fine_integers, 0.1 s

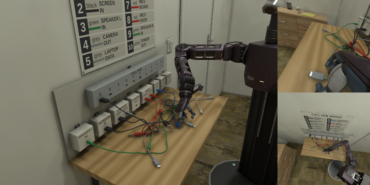R 498 -50 883, -17 43 -89, 98 20 -9, 29, tips 13 10 92, 13 66 92, 5 36 63, -8 34 56, -18 32 50. Base. Camera 1078 636 1422, -39 -83 -40, -90 44 -5
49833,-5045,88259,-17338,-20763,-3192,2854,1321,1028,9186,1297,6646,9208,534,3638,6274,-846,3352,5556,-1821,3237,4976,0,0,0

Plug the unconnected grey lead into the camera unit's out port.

50048,-5029,88025,-17190,-20884,-4015,1657,1420,2028,9086,1397,6146,9208,536,3628,6305,-850,3345,5559,-1798,3239,4978,-4,-16,3
